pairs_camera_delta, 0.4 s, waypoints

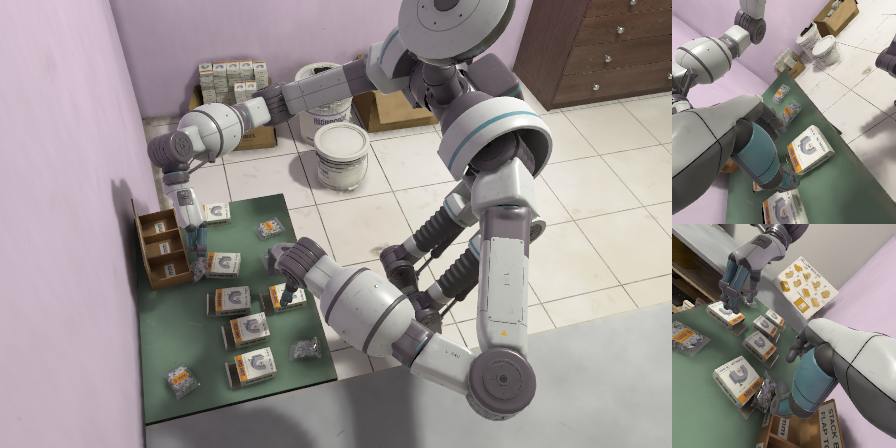R -352 58 1450, -4 79 61, 36 58 -73, 23, tips 25 28 133, 25 89 135, 9 54 93. L -135 149 1412, -27 69 67, 25 72 -64, 73, tips 21 -11 154, 30 -105 155, 6 -105 155. Base. Camera 2036, 3 -67 -74

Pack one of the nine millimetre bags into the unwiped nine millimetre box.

R: position x=+38 y=-3 z=+11 rotation rx=+2.4 ry=-0.4 rz=-0.6 grip=+18 thumb thumb_x=-5 thumb_y=-13 thumb_z=+15 index index_x=-3 index_y=+12 index_z=+15 middle middle_x=+0 middle_y=+0 middle_z=+0 | L: position x=-66 y=+24 z=-27 rotation rx=-0.1 ry=+3.0 rz=+3.4 grip=+1 thumb thumb_x=+0 thumb_y=+0 thumb_z=+0 index index_x=+0 index_y=+0 index_z=+0 middle middle_x=+0 middle_y=+1 middle_z=+0 | base forward=+0 left=+0 turn_left=+0.0
